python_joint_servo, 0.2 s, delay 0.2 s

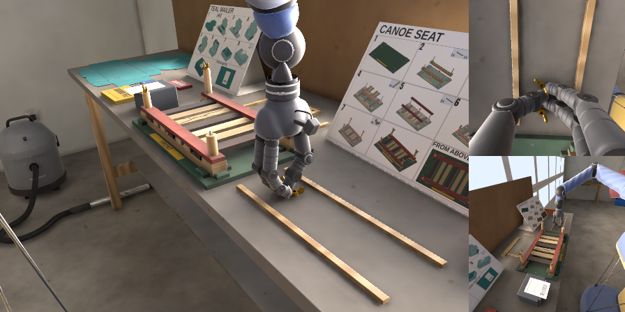R joints 120 55 -131 117 -69 8 -33, 659 -392 844, -1 0 -100, -100 0 1, 0, tips 0 -8 176, 15 6 178, -15 4 176. Torso joints 592. Base. Camera 256 -957 1244, 42 80 -43, 86 -50 -8
arm.servo_j([2.099, 0.964, -2.282, 2.033, -1.212, 0.148, -0.584])
arm.gripper.move(0.000)
arm.move_thumb(0.000, -0.008, 0.176)
arm.move_index(0.015, 0.006, 0.178)
arm.move_middle(-0.015, 0.004, 0.176)
torso.move(0.592)
base.move(0.000, 0.000, 0.000)

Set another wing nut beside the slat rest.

arm.servo_j([2.095, 0.965, -2.283, 2.032, -1.209, 0.144, -0.586])
arm.move_thumb(0.000, 0.000, 0.172)
arm.move_index(0.015, -0.002, 0.175)
arm.move_middle(-0.015, 0.001, 0.175)
